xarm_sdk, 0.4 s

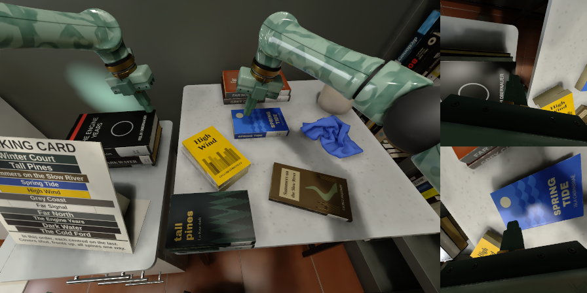R 654 -8 832, 0 18 -98, 7 -98 -18, 0. L 626 296 829, 2 -19 -98, 9 -98 19, 0. Base. Head 9 52. Camera 223 11 1192, 61 9 -78, 15 -99 0
right.set_servo_cartesian([654.0, -8.3, 831.6, -169.6, -0.9, 4.2])
right.set_gripper_position(0)
left.set_servo_cartesian([625.8, 296.1, 829.3, 169.1, -0.2, 5.2])
left.set_gripper_position(0)
base.move(0.0, 0.0, 0.0)
head.move(8.6, 51.6)

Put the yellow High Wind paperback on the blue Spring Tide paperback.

right.set_servo_cartesian([627.2, -1.2, 849.3, -168.9, -1.2, -3.1])
right.set_gripper_position(203)
left.set_servo_cartesian([620.2, 273.7, 843.5, 169.6, 0.0, -2.2])
